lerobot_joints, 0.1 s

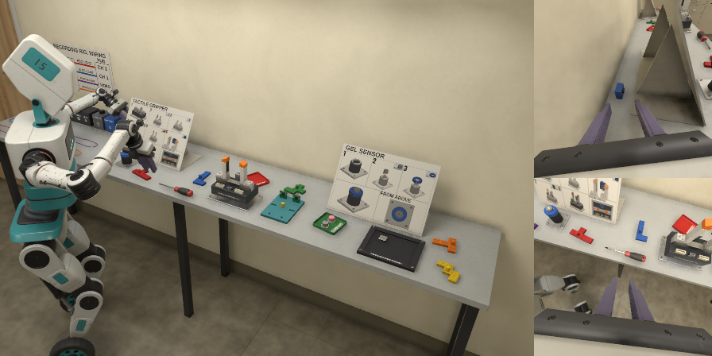R joints 105 53 -83 114 -78 78 10, 455 -132 210, 26 36 -90, 81 -58 0, 27. L joints 147 115 -127 73 -68 75 -66, 406 631 85, 71 -35 -61, -44 -90 0, 54. Torso joints 346. Base. Camera 492 -1879 1178, 22 83 -51, 97 -25 2
{"right_j1.pos": 105.2, "right_j2.pos": 52.8, "right_j3.pos": -82.6, "right_j4.pos": 114.3, "right_j5.pos": -77.7, "right_j6.pos": 78.1, "right_j7.pos": 9.6, "right_grip.pos": 21, "left_j1.pos": 147.2, "left_j2.pos": 115.4, "left_j3.pos": -127.2, "left_j4.pos": 72.6, "left_j5.pos": -68.2, "left_j6.pos": 75.0, "left_j7.pos": -65.8, "left_grip.pos": 43, "t1.pos": 345.7, "forward.pos": 0.0, "left.pos": 0.0, "turn_left.pos": 0.0}

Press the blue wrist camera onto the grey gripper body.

{"right_j1.pos": 105.2, "right_j2.pos": 52.8, "right_j3.pos": -82.5, "right_j4.pos": 114.3, "right_j5.pos": -77.7, "right_j6.pos": 78.1, "right_j7.pos": 9.6, "right_grip.pos": 21, "left_j1.pos": 148.9, "left_j2.pos": 114.1, "left_j3.pos": -132.1, "left_j4.pos": 71.9, "left_j5.pos": -66.8, "left_j6.pos": 71.9, "left_j7.pos": -66.3, "left_grip.pos": 43, "t1.pos": 345.7, "forward.pos": 0.0, "left.pos": 0.0, "turn_left.pos": 0.0}
